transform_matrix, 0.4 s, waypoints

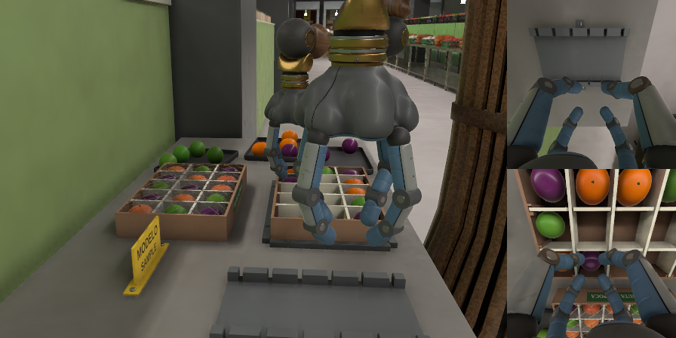R 517 7 895, 0 0 -100, 92 39 0, 41, tips 0 -30 179, 31 0 179, 0 31 179, -31 0 179. L 640 504 979, 0 0 -100, -92 -40 0, 55, tips 0 37 179, 37 0 179, 0 -37 178, -37 0 179. Camera 891 965 1195, -27 -92 -28, -96 28 0
right matrix: -0.393 0.919 0.000 0.517 0.919 0.393 -0.001 0.007 -0.001 0.000 -1.000 0.895; gripper: 0.041; thumb: 0.000 -0.030 0.179; index: 0.031 0.000 0.179; middle: 0.000 0.031 0.179; ring: -0.031 0.000 0.179
left matrix: 0.398 -0.917 -0.004 0.640 -0.917 -0.398 0.001 0.504 -0.003 0.003 -1.000 0.979; gripper: 0.055; thumb: 0.000 0.037 0.179; index: 0.037 0.000 0.179; middle: 0.000 -0.037 0.178; ring: -0.037 0.000 0.179

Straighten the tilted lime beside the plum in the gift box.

right matrix: -0.273 0.961 -0.044 0.492 0.962 0.272 -0.027 -0.006 -0.014 -0.049 -0.999 0.925; gripper: 0.035; thumb: 0.000 -0.029 0.178; index: 0.027 0.000 0.178; middle: 0.000 0.027 0.178; ring: -0.028 0.000 0.178
left matrix: 0.398 -0.917 -0.004 0.640 -0.917 -0.398 0.002 0.503 -0.003 0.003 -1.000 0.979; thumb: 0.000 0.038 0.179
